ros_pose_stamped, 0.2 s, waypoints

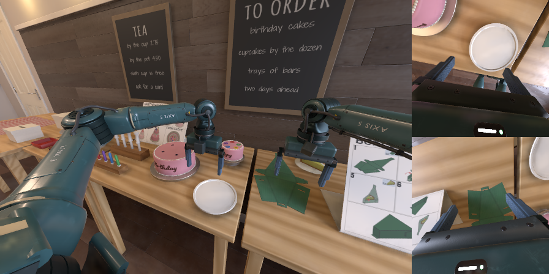R 557 -13 149, 0 1 -100, -12 99 1, 110. L 458 275 137, -1 1 -100, 15 -99 -1, 110. Base. Head 32 23. Camera 108 49 431, 78 49 -39, 53 -85 0
right_pose: {position: {x: 0.5570, y: -0.0130, z: 0.1489}, orientation: {x: -0.060, y: 0.998, z: 0.003, w: 0.002}}
right_gripper: {position: 0.1100}
left_pose: {position: {x: 0.4577, y: 0.2745, z: 0.1367}, orientation: {x: -0.997, y: -0.077, z: 0.006, w: 0.005}}
left_gripper: {position: 0.1100}
base: {forward: 0.0000, left: 0.0000, turn_left: 0.000}
head: {pan: 0.555, tilt: 0.400}

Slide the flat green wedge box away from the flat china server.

right_pose: {position: {x: 0.5570, y: -0.0132, z: 0.1489}, orientation: {x: -0.060, y: 0.998, z: 0.003, w: 0.002}}
left_pose: {position: {x: 0.4577, y: 0.2743, z: 0.1367}, orientation: {x: -0.997, y: -0.077, z: 0.006, w: 0.005}}
base: {forward: 0.0030, left: 0.0083, turn_left: 0.002}
